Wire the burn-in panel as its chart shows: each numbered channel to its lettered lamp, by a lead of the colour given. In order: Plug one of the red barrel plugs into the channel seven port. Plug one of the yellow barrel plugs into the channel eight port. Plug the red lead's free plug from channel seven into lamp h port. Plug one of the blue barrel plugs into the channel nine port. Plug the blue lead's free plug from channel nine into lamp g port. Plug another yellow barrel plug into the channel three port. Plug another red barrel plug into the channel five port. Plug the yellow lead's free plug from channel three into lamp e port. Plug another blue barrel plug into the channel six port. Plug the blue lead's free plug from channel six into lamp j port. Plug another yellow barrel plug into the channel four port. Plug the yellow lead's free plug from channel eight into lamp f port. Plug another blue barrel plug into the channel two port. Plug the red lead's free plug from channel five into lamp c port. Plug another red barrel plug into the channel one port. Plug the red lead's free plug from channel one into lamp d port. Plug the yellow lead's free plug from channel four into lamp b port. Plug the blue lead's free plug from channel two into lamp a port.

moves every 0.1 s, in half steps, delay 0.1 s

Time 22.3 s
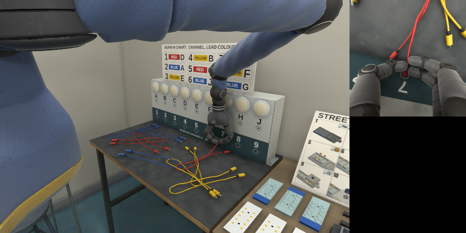C519 R549617482508599509416502554000t500488659i515510659m485511662e576479385

R496494497
hold
hold
R495494495
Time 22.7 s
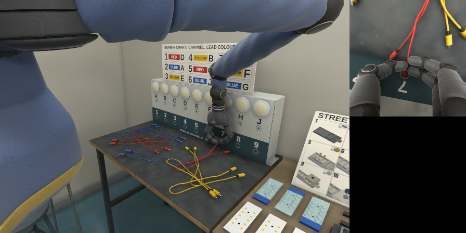C519 R549617482508599509416502554000t500488660i515510659m485511662e576479384

R491494492
R486496487
R483496485500502500500e500498500
R479496480
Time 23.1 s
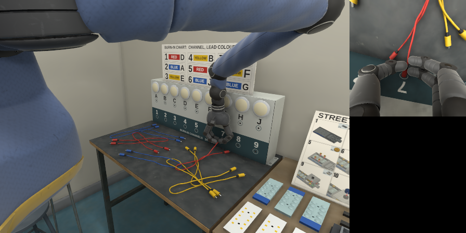C519 R547616481508599509416502554000t500488660i515510659m485509662e577478384

R478496478t500504497m500495497
R471498470t500504497i500498499m500496497
R467498469m500496497
R476498477t500504498i500498499
